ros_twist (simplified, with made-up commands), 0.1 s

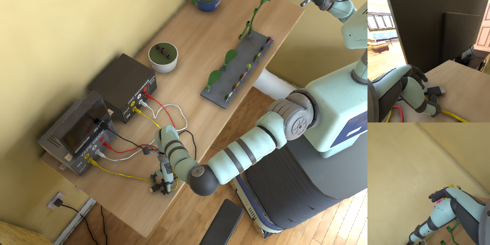R 489 -126 325, 7 99 12, 98 -9 19, 81, tips 13 -10 103, 18 89 104, 3 90 105. L 117 654 14, -13 63 -77, 98 20 -1, 24, tips 13 -14 91, 13 -65 91, 6 -37 62. Base. Camera -211 701 1182, 41 -20 -89, -44 -90 0

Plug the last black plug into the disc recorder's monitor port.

right_twist: {linear: {x: 0.000, y: 0.000, z: 0.000}, angular: {x: 0.00, y: 0.00, z: 0.00}}
right_gripper: {position: 0.081}
right_thumb: {thumb_x: 0.000, thumb_y: 0.000, thumb_z: 0.000}
right_index: {index_x: 0.000, index_y: 0.000, index_z: 0.000}
right_middle: {middle_x: 0.000, middle_y: 0.000, middle_z: 0.000}
left_twist: {linear: {x: -0.006, y: 0.023, z: -0.044}, angular: {x: -0.01, y: 0.01, z: 0.07}}
left_gripper: {position: 0.024}
left_thumb: {thumb_x: 0.000, thumb_y: 0.000, thumb_z: 0.000}
left_index: {index_x: 0.000, index_y: 0.000, index_z: 0.000}
left_middle: {middle_x: 0.000, middle_y: 0.000, middle_z: 0.000}
cmd_vel: {linear: {x: 0.000, y: 0.000}, angular: {z: 0.00}}
